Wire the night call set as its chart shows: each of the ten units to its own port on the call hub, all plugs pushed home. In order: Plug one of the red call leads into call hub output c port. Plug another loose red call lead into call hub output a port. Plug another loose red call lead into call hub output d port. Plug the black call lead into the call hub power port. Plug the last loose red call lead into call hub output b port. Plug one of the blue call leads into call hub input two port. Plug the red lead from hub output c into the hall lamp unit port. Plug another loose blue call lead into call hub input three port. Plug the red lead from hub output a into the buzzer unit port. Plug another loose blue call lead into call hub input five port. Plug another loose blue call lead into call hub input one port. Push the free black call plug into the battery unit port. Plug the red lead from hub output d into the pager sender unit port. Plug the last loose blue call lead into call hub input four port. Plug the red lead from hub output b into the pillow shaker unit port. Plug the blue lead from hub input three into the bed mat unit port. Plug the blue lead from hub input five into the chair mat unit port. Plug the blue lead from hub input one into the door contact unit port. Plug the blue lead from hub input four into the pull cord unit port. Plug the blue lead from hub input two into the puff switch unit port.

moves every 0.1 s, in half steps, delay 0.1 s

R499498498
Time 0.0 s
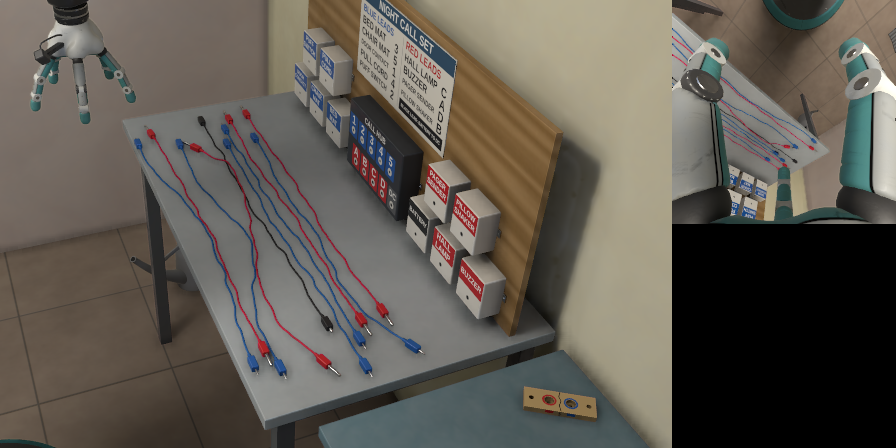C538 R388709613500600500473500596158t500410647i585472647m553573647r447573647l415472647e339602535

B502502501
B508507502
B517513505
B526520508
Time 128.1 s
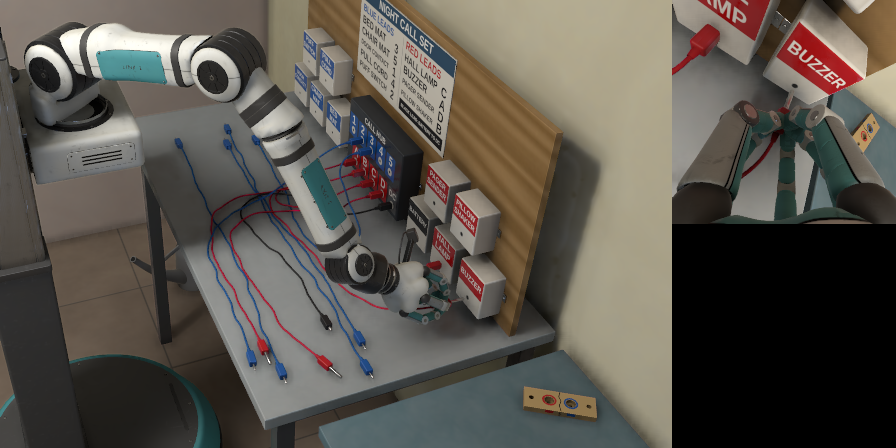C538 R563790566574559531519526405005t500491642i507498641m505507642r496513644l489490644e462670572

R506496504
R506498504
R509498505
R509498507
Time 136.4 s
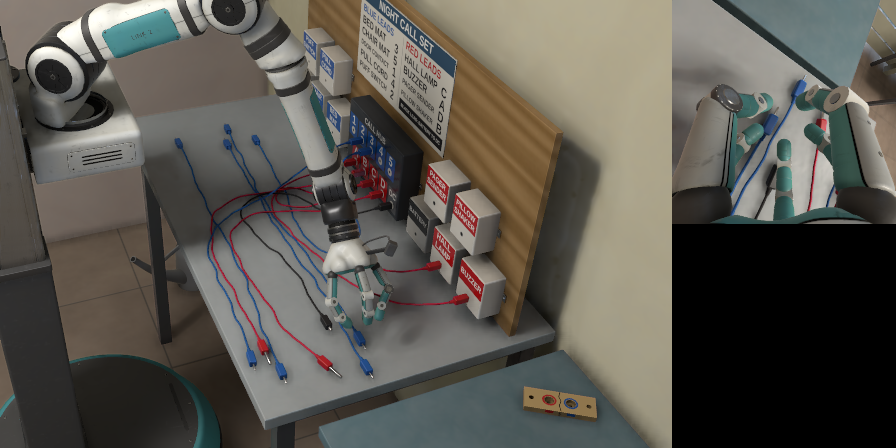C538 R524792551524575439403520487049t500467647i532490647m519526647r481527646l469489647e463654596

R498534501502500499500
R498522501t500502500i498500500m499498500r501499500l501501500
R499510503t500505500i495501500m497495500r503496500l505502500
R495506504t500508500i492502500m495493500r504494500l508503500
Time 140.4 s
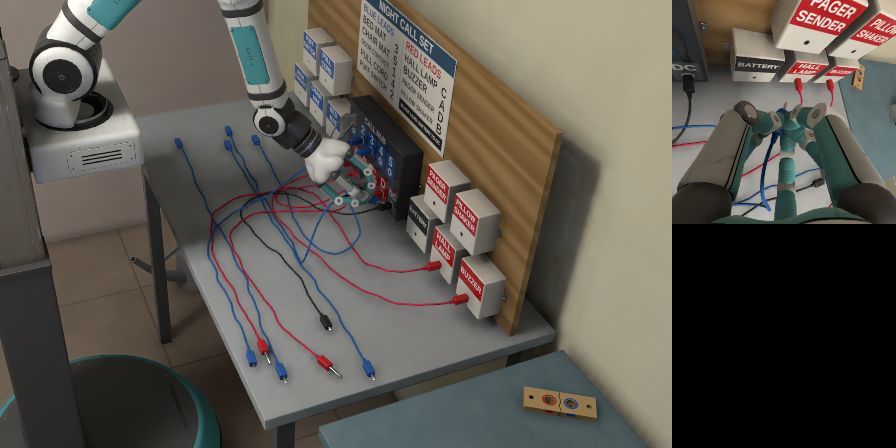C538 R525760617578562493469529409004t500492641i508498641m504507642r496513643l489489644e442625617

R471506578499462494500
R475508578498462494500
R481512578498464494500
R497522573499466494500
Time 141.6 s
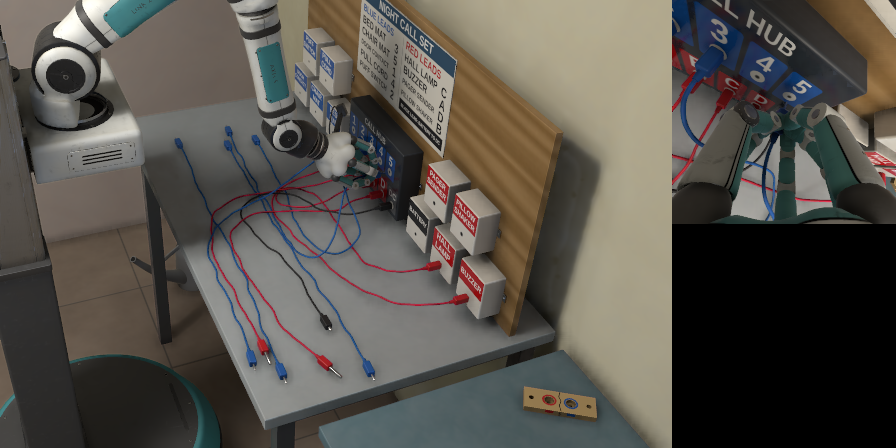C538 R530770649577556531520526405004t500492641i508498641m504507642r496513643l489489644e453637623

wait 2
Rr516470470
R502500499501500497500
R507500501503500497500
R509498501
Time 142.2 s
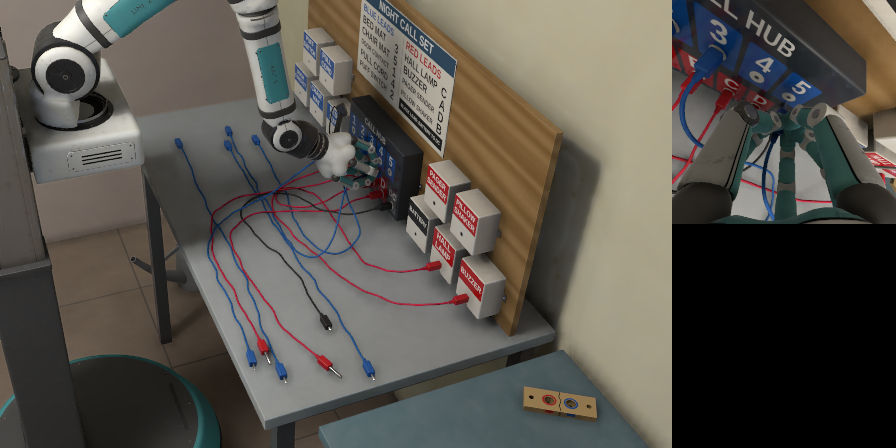C538 R530771649577555532520527406004t500492641i508498641m504507642r496513643l489489644e453638623

R509498501501500497500
R507498501
R508500503
R506498504
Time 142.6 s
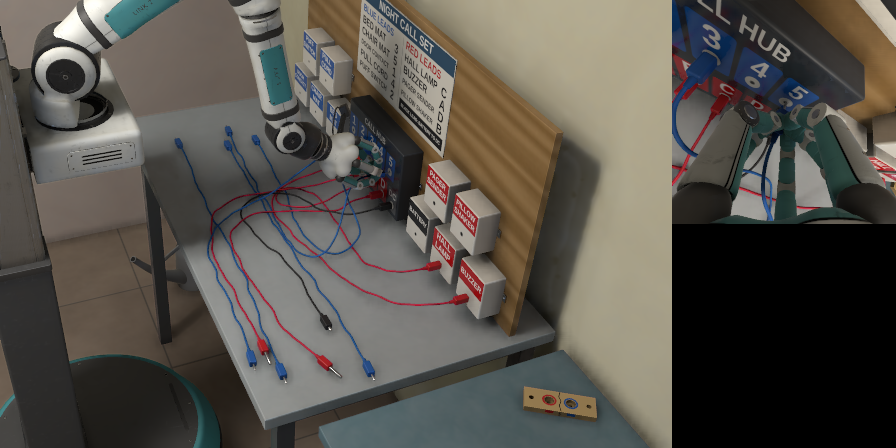C538 R533770650578554532520527406004t500492641i508498641m504507642r496513643l489489644e454639624

hold
R502498499
Rl529522472
hold
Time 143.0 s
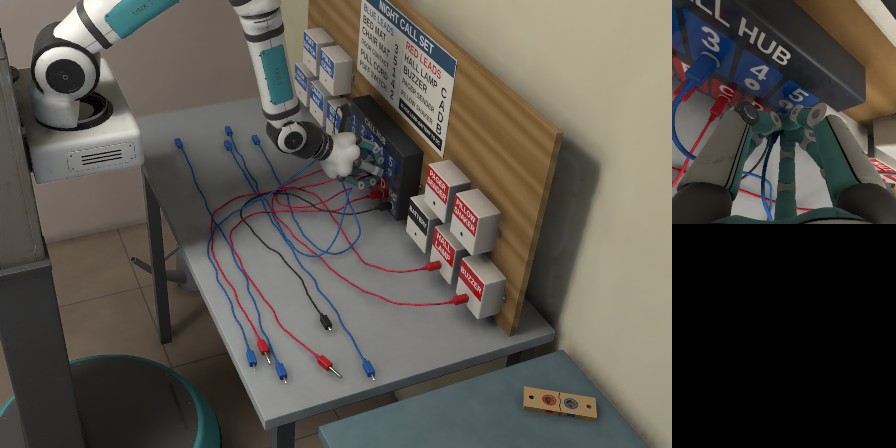C538 R533771650578554532520527406004t500492641i508498641m504507642r496513643l489489644e454639624

hold
R504498498r516469470
R504500500500498500500
R510500502
R515500504
R518500507
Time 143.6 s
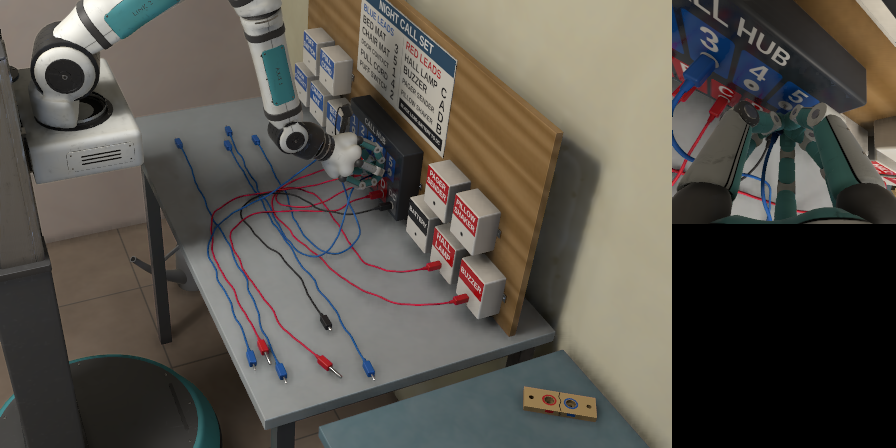C538 R534771651577554533521527406004t500492641i508498641m504507642r496513643l489489644e455640624

R518498505r516470471
R521496508
R521498508l529520471
R520496507
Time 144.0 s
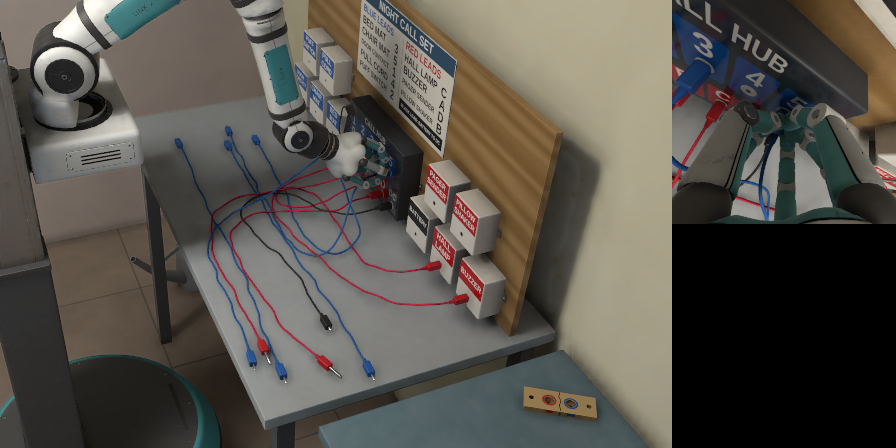C538 R535771651577555533521527406004t500492641i507498640m504507642r496513643l491489643e455640624

hold
R515498504
R509498501
R507498501
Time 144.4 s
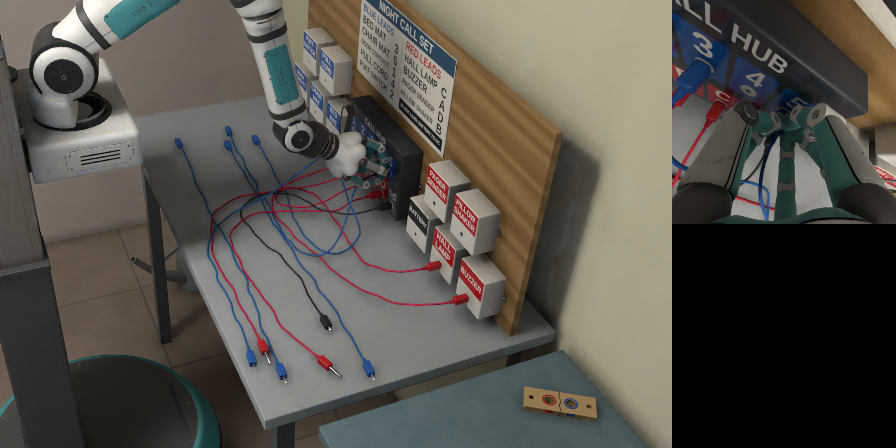C538 R535771651577555533521527406004t500492641i507498640m504507642r496513643l491489643e455640624

R507498501
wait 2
R507496501t500517487i475508478m484476475r516472473l528519473
R505494502t500506495i488503490m492487488r508483486l516513485
R506492504t500487503i510496502m506507501r495502499l494505499
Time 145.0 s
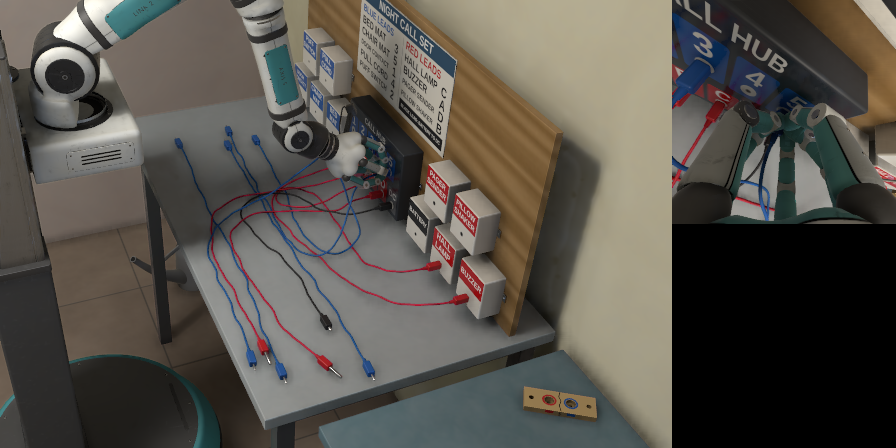C538 R535771651577555533521527406004t500492641i508498641m504507642r496513643l491489643e455640624

R506490504t500478505i523492506m515519505r486513503l480499503
R505488502502500495500t500477506i522493506r485514504l477499504
R499492498503500492500m512515505r485513504l478498504
R499490498505500487500i514496504r493506502l489501502
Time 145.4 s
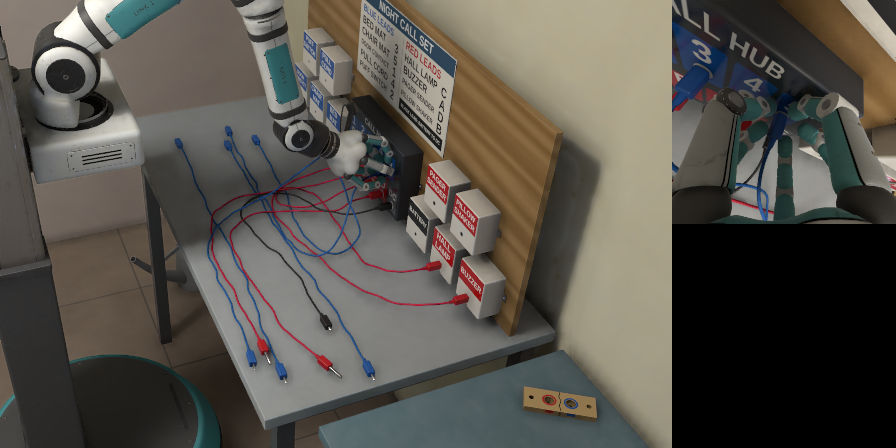C538 R536770652579552533522527406045t500469647i522493644m517524646r482526647l470488646e455640624

R499488498507500486500t500498500i514496504r498501500l498502500
R497484497504500489500i514495504r501499500
R493480494501500497500i515495504m500501500
R486476493495500513500i513496504
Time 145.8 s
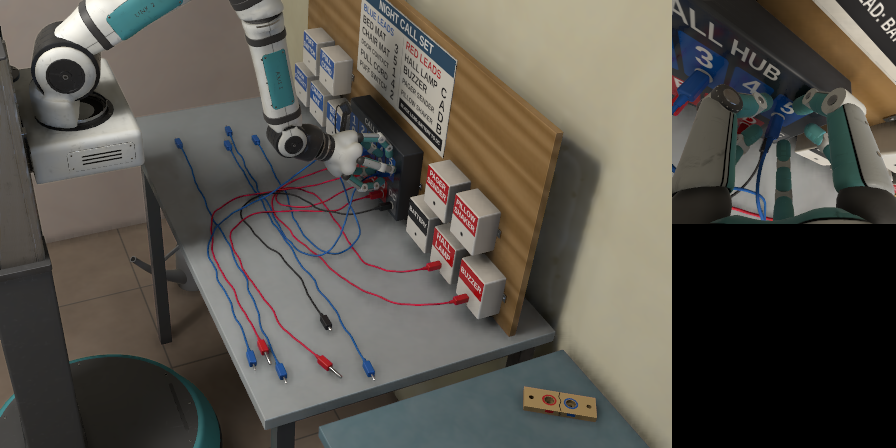C538 R535767651582546535523528407050t500467647i530490646m519526647r480527647l468490646e455640624

R478470490490500526500i511496503l501500500
R465462485486500532500
R455458476486500532500i499500500
R454460465490508522500i494502499
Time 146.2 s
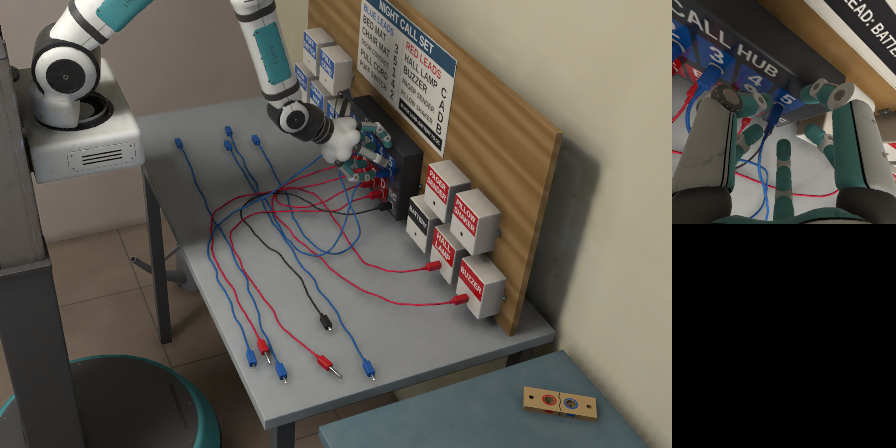C538 R528760648570565530518524405050t500467647i540487648m519527647r480527647l468490646e443627621

R462468451495516509500i492503498
R470484437499526503500
R480494424501532502500
R489500418501534502500
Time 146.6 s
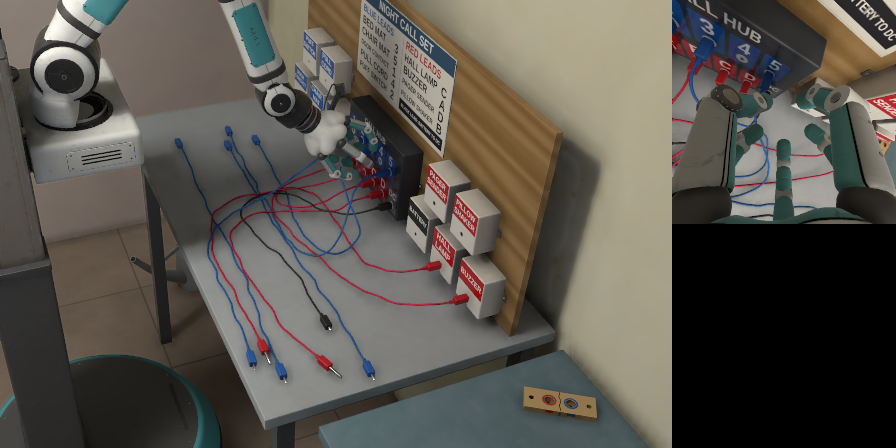C538 R522756635571568516500523403050t500467647i532490647m519527647r480527647l468490646e436620618

R496504415500536500500
R498510414500538500500
R500512413500538500500
R500512415500536500500
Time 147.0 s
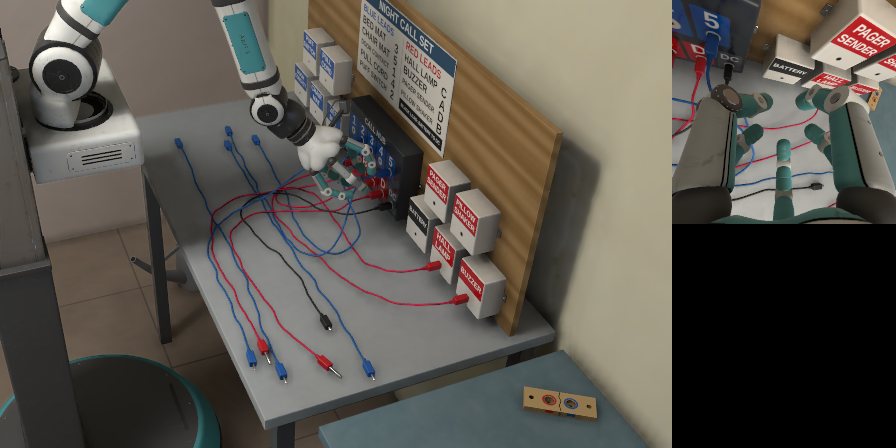C538 R521758616573569497474524406050t500467647i532490647m519527647r480527647l469490646e437621614

R502514414498536501500
R503516416498536501500
R503514416500536500500
R505514415500538500500
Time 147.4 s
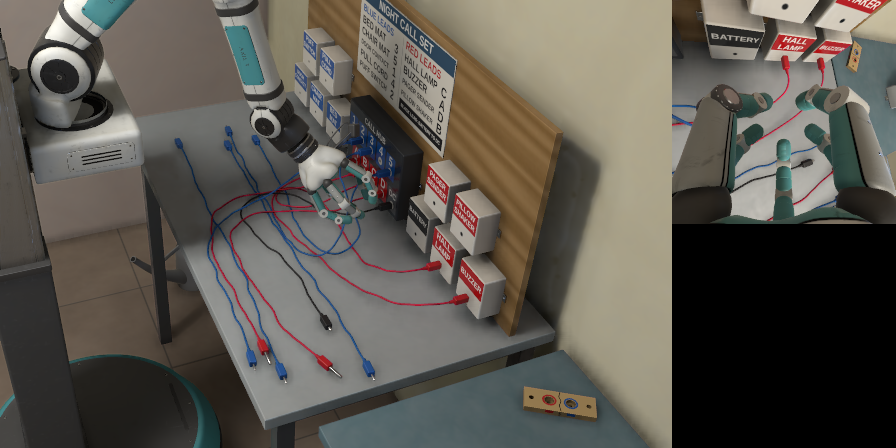C538 R522762598569569478450524417050t500467647i532490647m519527647r480527647l469490646e441624610

R505514415500538500500
R506516417498536501500
R505516415498536501500
R505516415501536502500
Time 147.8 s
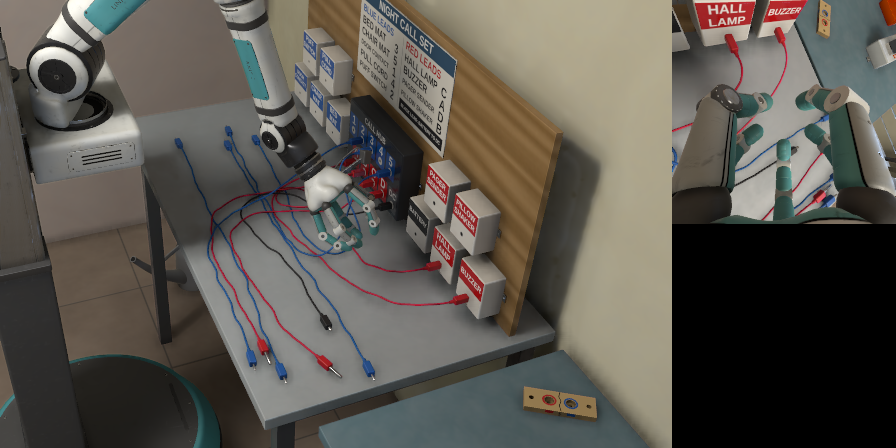C538 R523765579560569460429523433050t500467647i532490647m519527647r480527647l469490646e446628606

R506516417500536500500
R506518417500536500500
R506518417500538500500
R507520416500538500500
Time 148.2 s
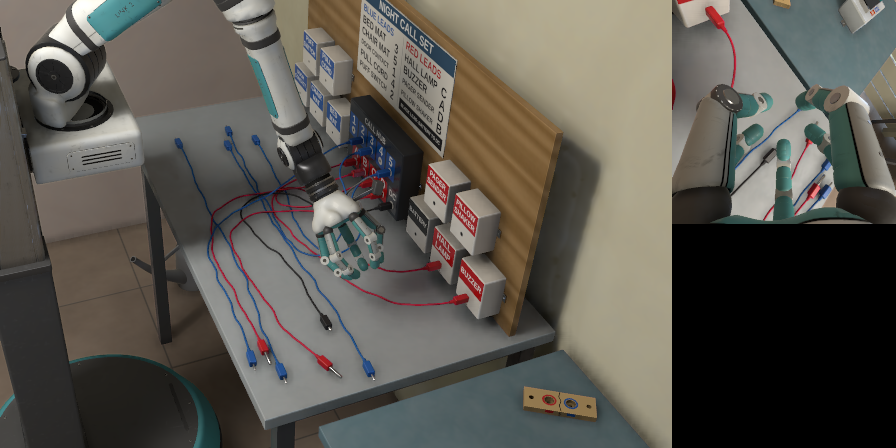C538 R524770560547570446414523455050t500467647i532490647m519527647r480527647l469490646e451634600

R506522419499536503500
R505526421499534503500
R506530428500534500500
R506534443500528500500
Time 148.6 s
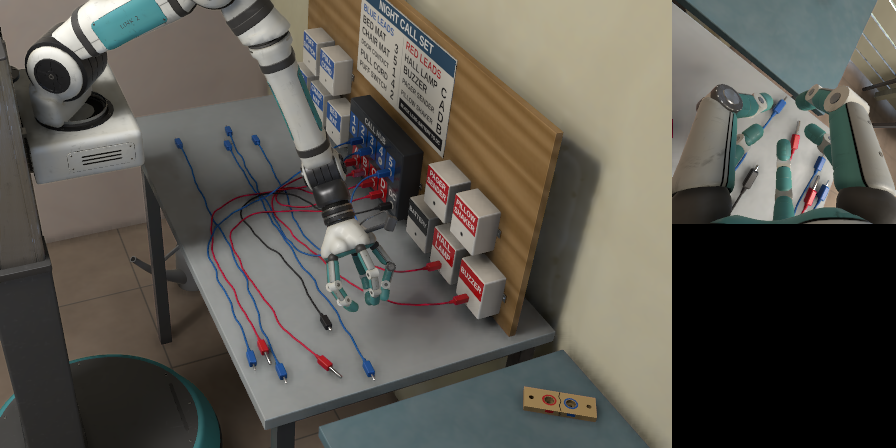C538 R525776543531571436405522479050t500467647i532490647m519527647r480527647l469490646e456643594

R504532459500522500500
R502520480
R498506494499504498500
R496498502
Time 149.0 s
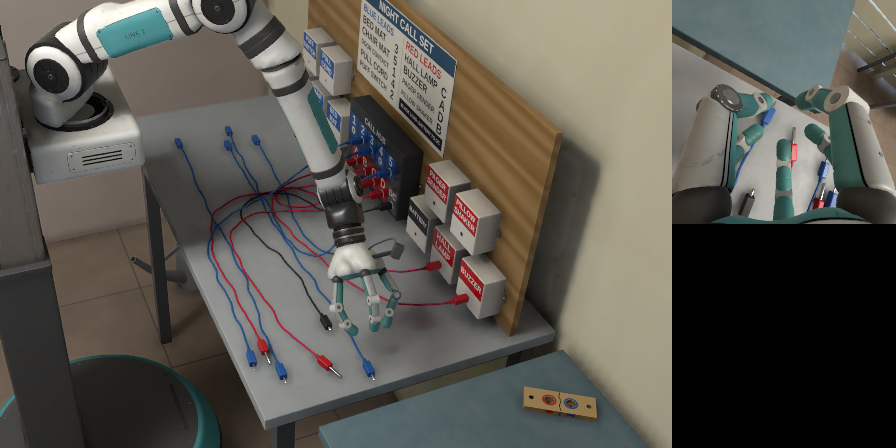C538 R526781537524571433403522489050t500467647i532490647m519527647r480527647l469490646e460649591

hold
hold
hold
R502512490
R507528480
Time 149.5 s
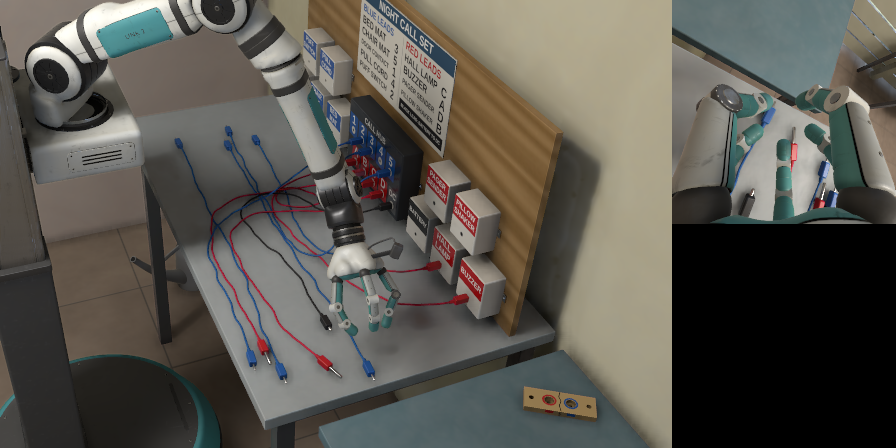C538 R526781537524570433403523489050t500467647i532490647m519527647r480527647l469490646e460650591

R508544473498500501500
R508550473
R504550483
R500544496
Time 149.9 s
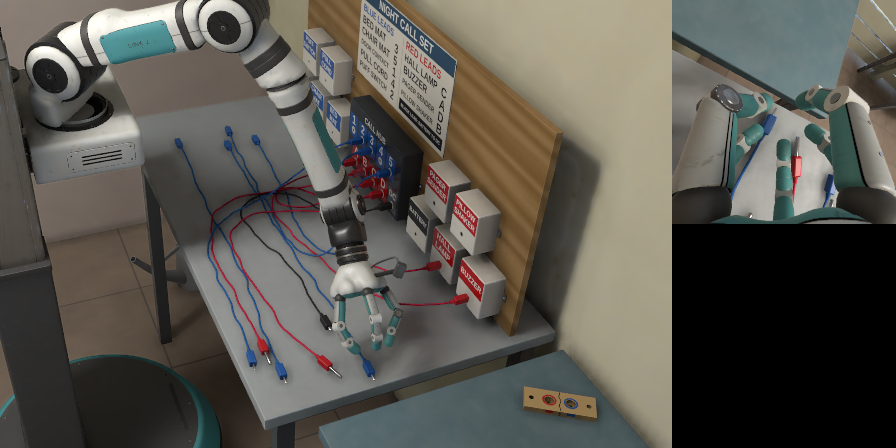C538 R528791532523570433403522489050t500467647i532490647m519527647r480527647l469490646e464660587

R498534501
R496522502t500502500i498500500m499498500r502498500l501500500
R496510502t500505500i495502500m497495500r504495500l505501500
R497506503t500509500i492503500m495493500r506493500l508502500
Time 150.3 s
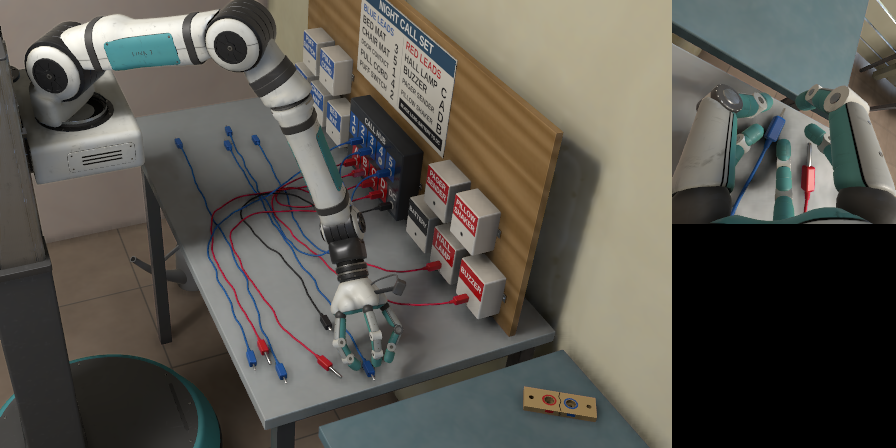C538 R528798532524570433403522489048t500468647i531490647m519526647r481526647l469490646e465665587

R498504505t500511500i490503500m493491500r506491500l510503500
R497502503t500511500i489503500m493490500r507490500l511504501
R497500503t500505500i490503500m496495499r503495499l510504500
Rt500505500i495502500m496495499r500499499l499501500
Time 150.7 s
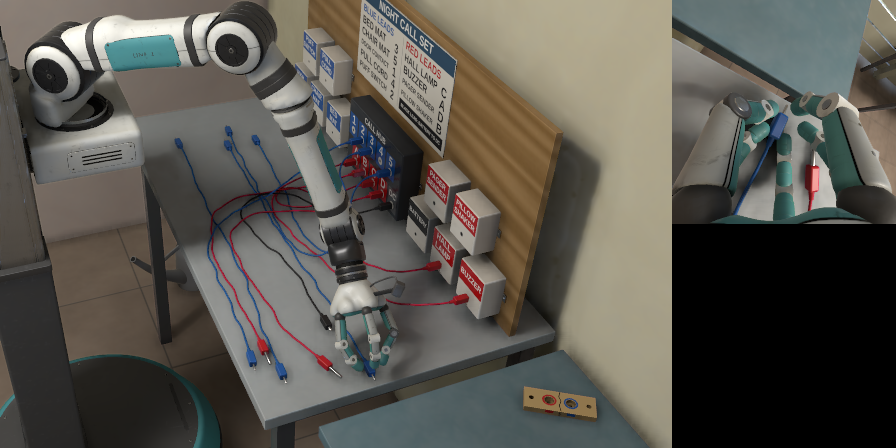C538 R528799532524570433403522489026t500480647i521493647m512517647r488518648l479492648e466665587

Rt500502499i497501498m497497498r502494497l504503497
R497496499t500509495i490503493m492489493r508486492l513506492
R497490499t500516490i478507485m486480485r516476484l526510484
R498480501t500518488i476508482m485479482r516474480l528512480
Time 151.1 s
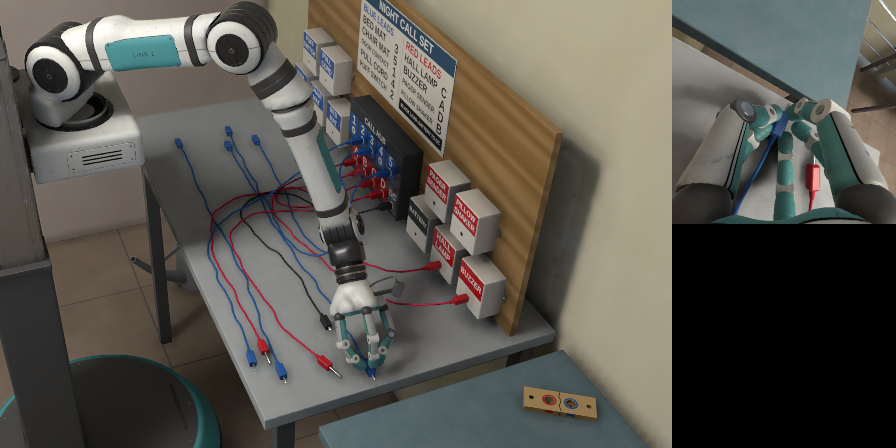C538 R528799532524570433403522489012t500486644i513496643m507510643r493516645l484491645e465665587

R497468503t500519486i474509478m483477477r517470473l531517473
R498462505t500519485i473509476m482476474r517469470l532518470
R496456506
R494456507t500514490i480507484m485481481r512474479l525516479
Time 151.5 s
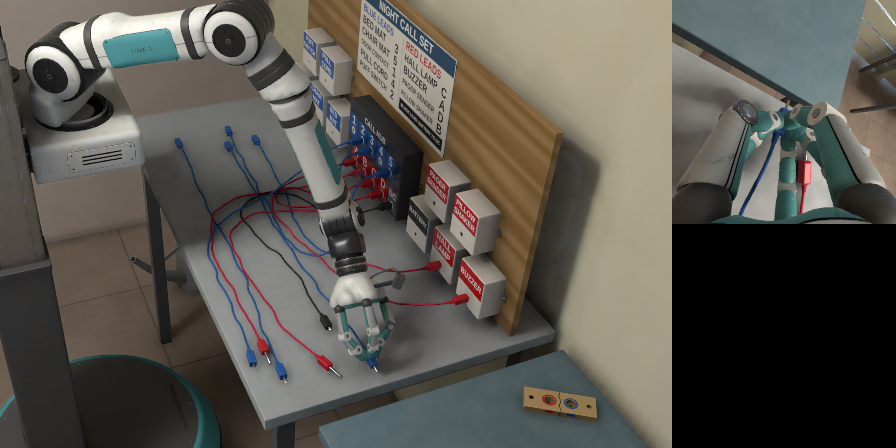C538 R527792533524570433403522489005t500491641i508497640m506507642r497513643l489490644e463658588

R496470506t500510493i484505488m488485486r510478483l518516485
Rt500511493i483506487m488484485r510477482l518517484
Rt500512492i482506486m488483484r511476481l519517483
Rr512476480l520517482
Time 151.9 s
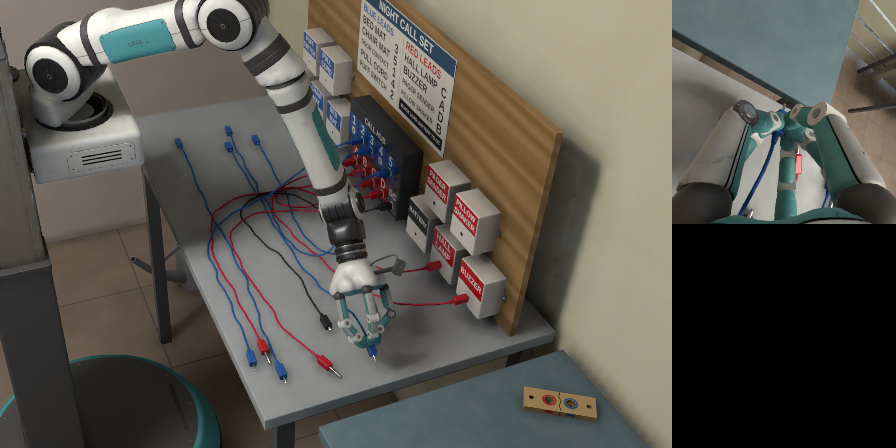C538 R527788534524570433403522489004t500491641i508497641m505507642r497513644l491488643e462655589

Rt500513491i481506485m487482483r512475479l521517481
R504488505500498500500t500513490i480507483m486481481r513474478l522518480
R519468514500494500500t500514490i479507483
R532448528499488498500i479507482m486480480r513473476l523518478
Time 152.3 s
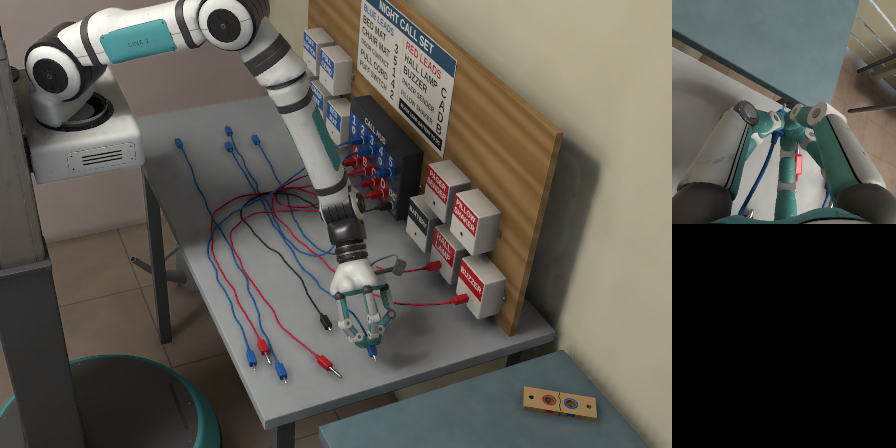C538 R528786535524570433403522488004t500491641i508497641m505507642r497513644l491488643e462654590

R538436542498482496500t500515489i478507482m485480480r514473476l524519478
R536432558498476496500i478507481m485479479r514472475l524519477
R534434573498472496500t500516488i477508480m485479478l525519476
R522444586498470496500r515471474
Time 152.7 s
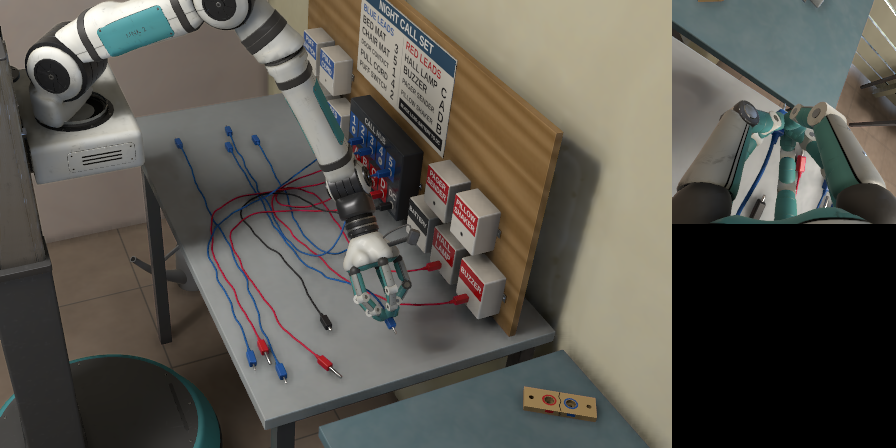C538 R537773545536569437407524473004t500492641i508497641m505507642r497513644l491488643e458644596

R509456596498470496500t500517487i476508479m484478476r515471473l526520475
R496468602498470496500i475508478r515471472l526520474
R486478604501470497500t500518486m483477475r516470471l527520473
R480484605501470497500i475508477
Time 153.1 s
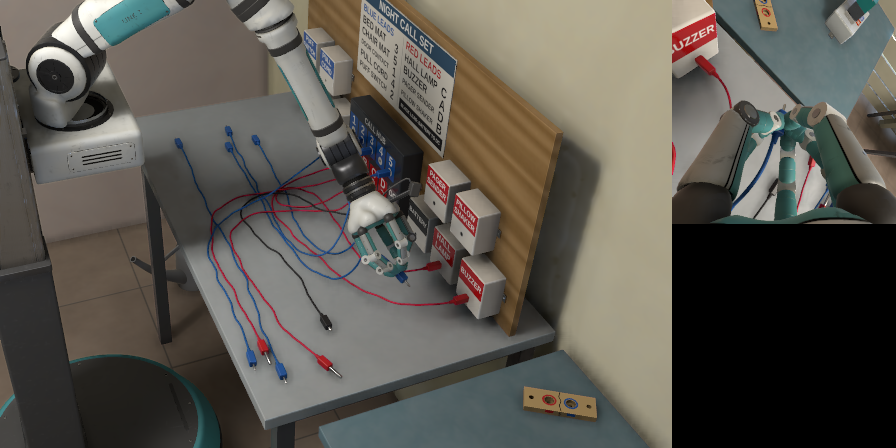C538 R539764566551567446416525453004t500492641i508497640m505507641r497513644l491489643e452635605

R473488605498472496500
R468490603498472496500
R466492602498470496500
R462494599498470496500
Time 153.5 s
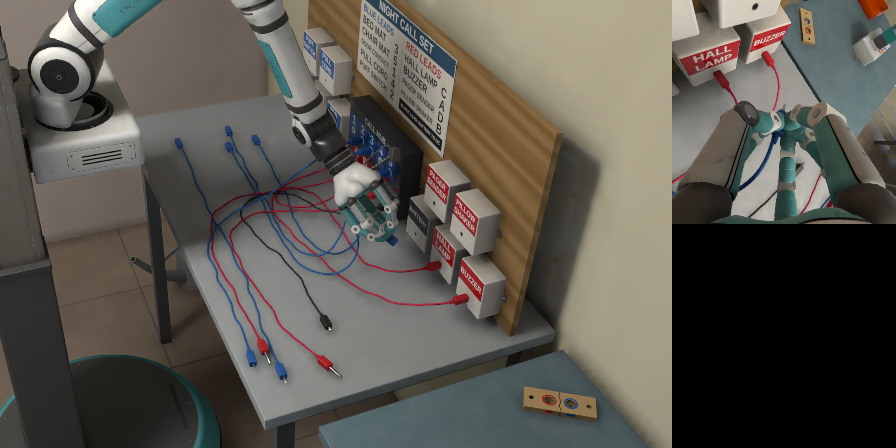C538 R534762589563565457428527436004t500492641i508497640m505507642r497513644l491488643e448630614

R460496598500470496500
R458496599501470497500
R458498599499470498500
R458498599498470496500
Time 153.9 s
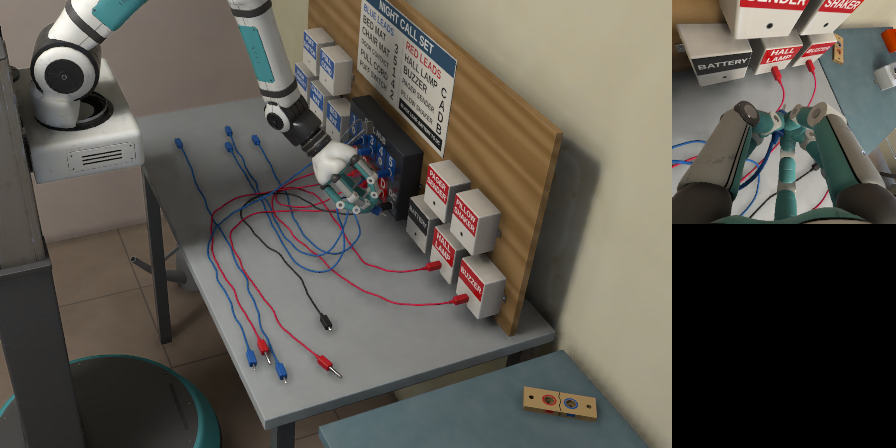C538 R526761612572563472445528421004t500492641i508497640m505507641r497513644l491488643e443627623

R457500597498470496500
R457500597500470496500
R457498597501470497500
R457498597499470498500
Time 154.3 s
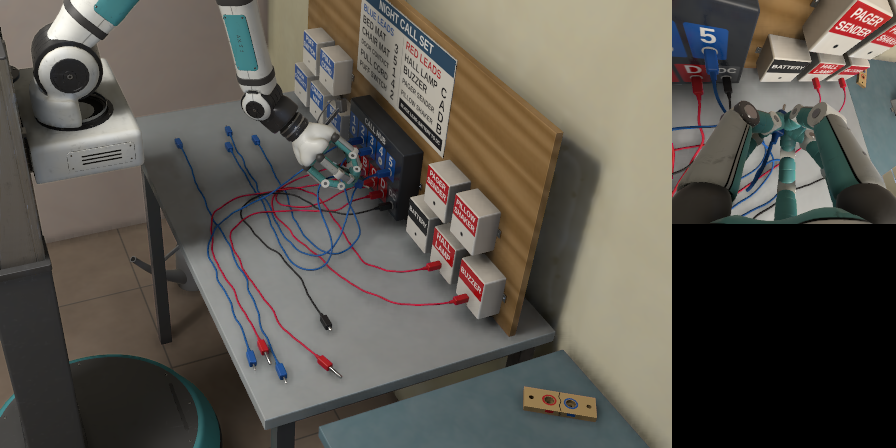C538 R517761634579561488465528411004t500492641i508497640m505507641r497513644l491488643e439626632

R459498596498470496500
R459500596498470496500
R460502598501470497500
R462504599501470497500
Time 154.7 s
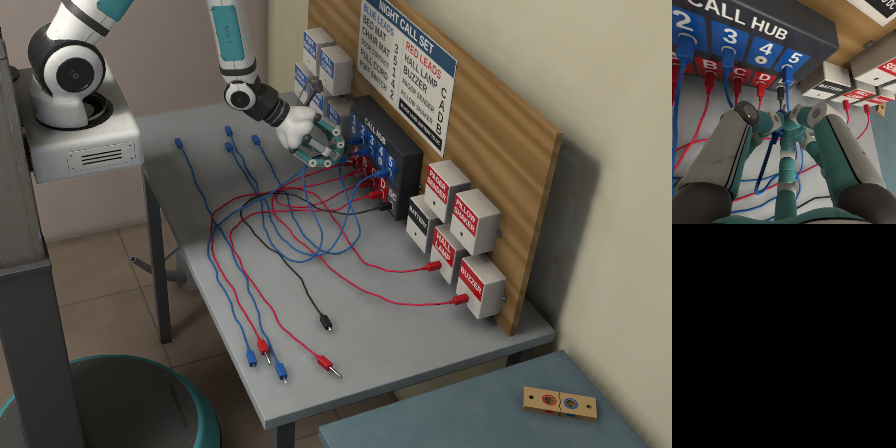C538 R508762656581559505486527405004t500492641i508497640m505507641r497513644l491488643e435626641

R467504599498470496500
R475510598498470496500
R487518595501470497500
R505526583501474497500
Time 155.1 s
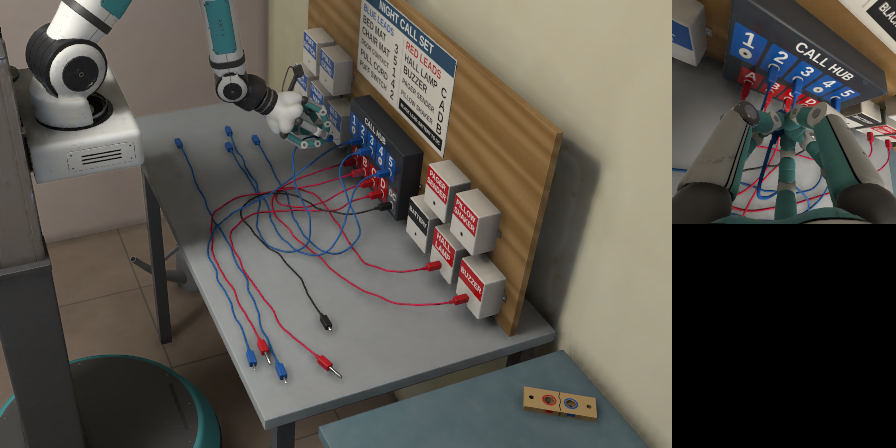C538 R502764679579557522508526404004t500492641i508497640m505507641r497513644l491488643e433630650

R528528564499478498500
R538524542499484498500
R538514523
R526504510
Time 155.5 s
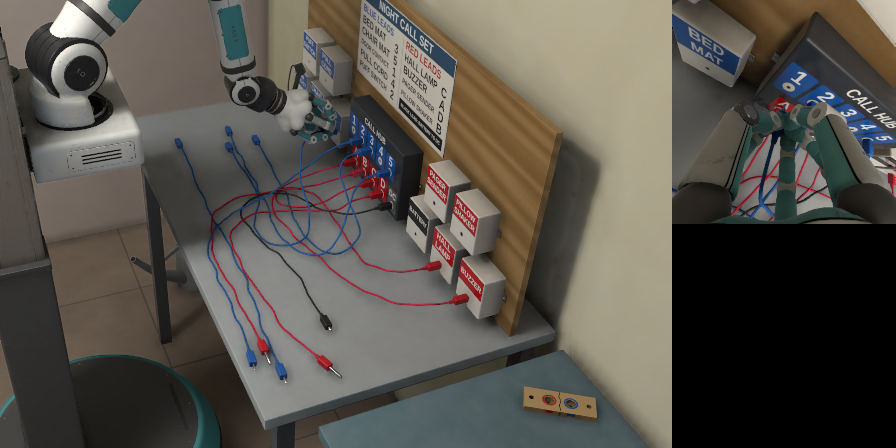C538 R508769692576556532521525406004t500492641i508497640m505507641r497513644l491488643e438637653

R512498503
hold
hold
R498498496
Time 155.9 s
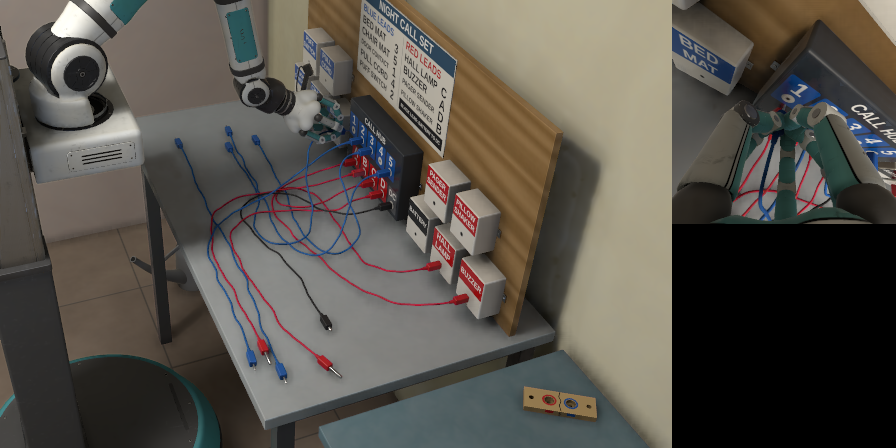C538 R511770693576556532521525406004t500492641i508497640m505507641r497513644l491488643e439638653

hold
hold
R500498496
hold
R498498496
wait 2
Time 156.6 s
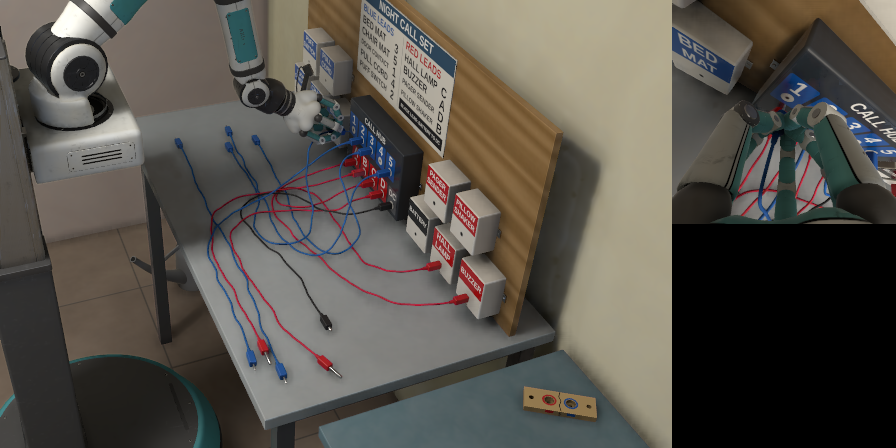C538 R511770693576556532521525406004t500492641i508497640m505507641r497513644l491488643e439638653

R502496499501498497500
R504494500503498497500
R506496499
R506496499
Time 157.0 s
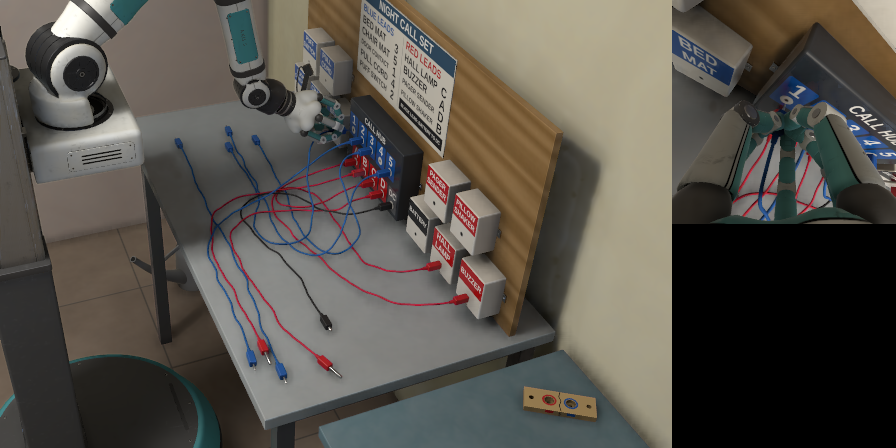C538 R512769693577554534523526406004t500492641i508497640m505507641r497513644l491488643e439638653

R504498500
R503498501
R505500502l526521474
R509500501
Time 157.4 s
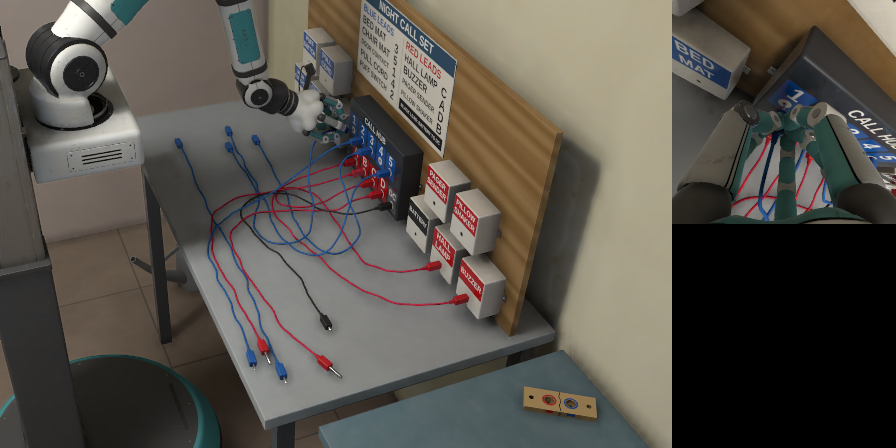C538 R513769694577554534523526406004t500492641i508497640m505507642r497513644l491489643e440638653

R506500499
hold
hold
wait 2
R501500497
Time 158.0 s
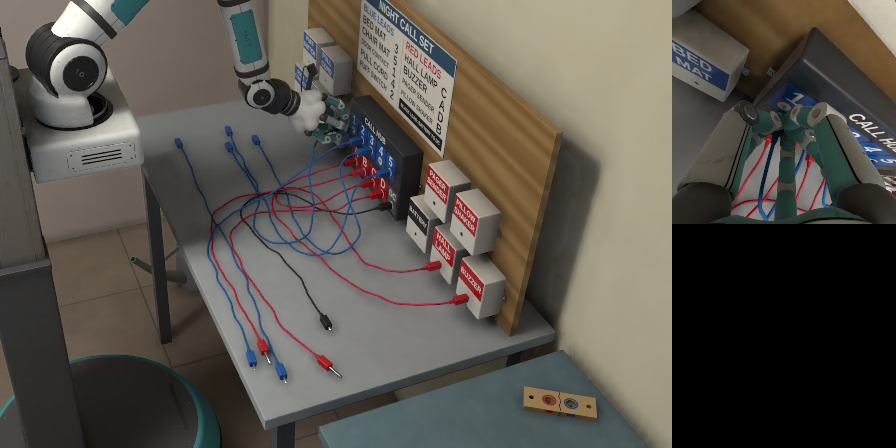C538 R514770694577554534523526406004t500492641i508497640m505507641r497513644l491489643e440639653

R501502497
R502504499
R502506499
R504504500
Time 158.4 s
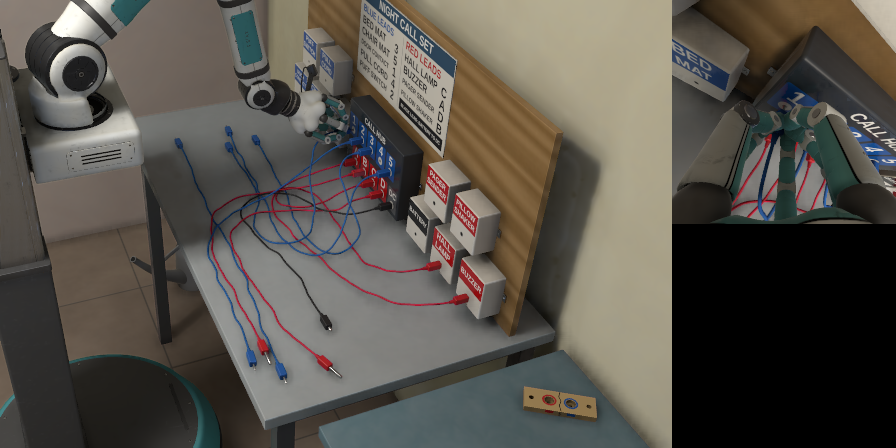C538 R514770694577554534523526406004t500492641i508497640m505507642r497513644l491488642e440640653

R509502501
R510502502500498500500
R510500502
R514500503
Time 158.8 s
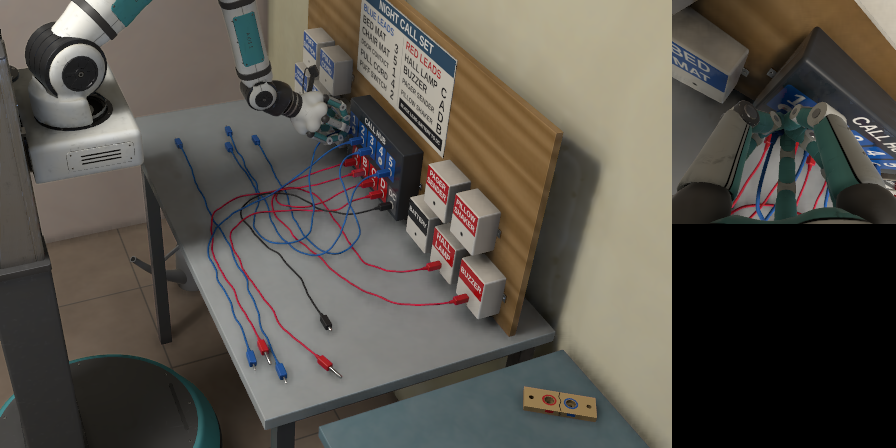C538 R515771695577554535524526406004t500492641i508498640m505507642r497513644l491489642e441640653

R518500505
R520498507l527520473
R520498507
hold
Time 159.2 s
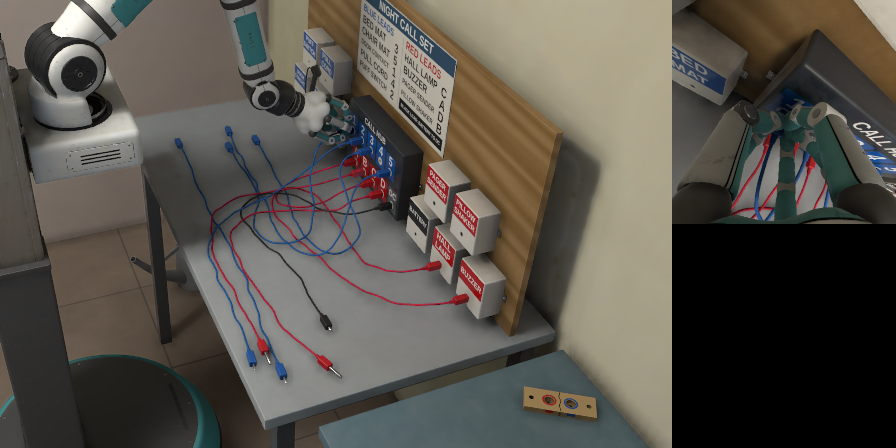C538 R516771696576555534524526406004t500492641i507498640m504507641r496513644l490489643e442641653

R518498505i475508478
R512498503
R507498501
R506498499
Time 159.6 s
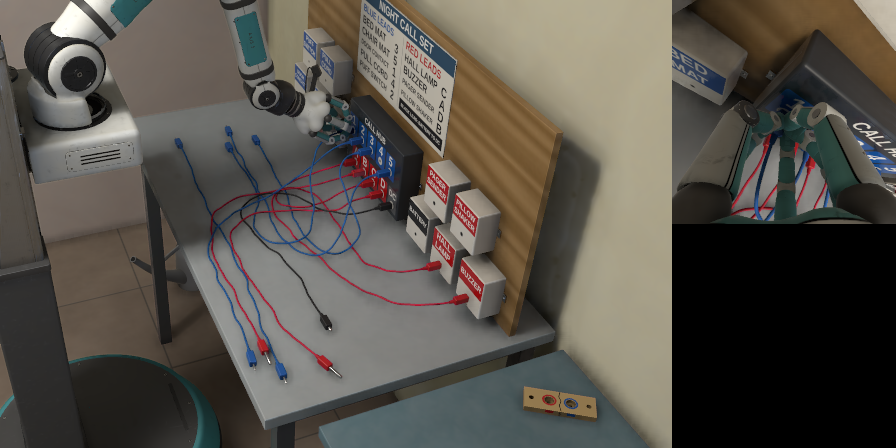C538 R516771696576554534524526406004t500492641i507498640m504507641r496513644l490489643e441641653

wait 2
R506496499t500509493i486504490m491487489r509483487l516510488
R506494499t500499500i499500500m500499500r500499500l501500500
R506492499i501500500m500501500r500501500l499500500
R506492499501502497500t500493503i507498503m505506503r496503501l494501502
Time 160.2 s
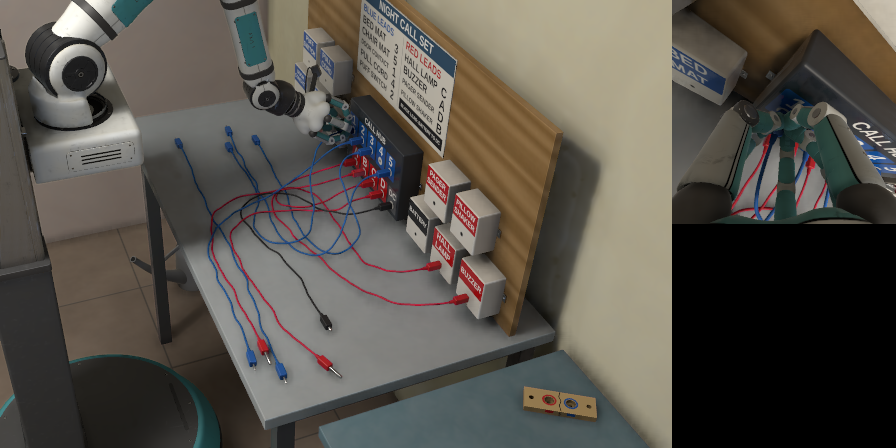C538 R516770696577554534524526406007t500490642i509497641m505508642r495514645l489487644e441640653

R499494498502502495500t500488504i512496504m508510503r493505501l490503502
R497492497504500489500t500484504i516495504m510513503r490508501l487502502
R496492495505500487500t500483502i517494503m510514502r490510501l484501501
R496490495506500489500t500488501i515495503m508510502r492508501l485501501
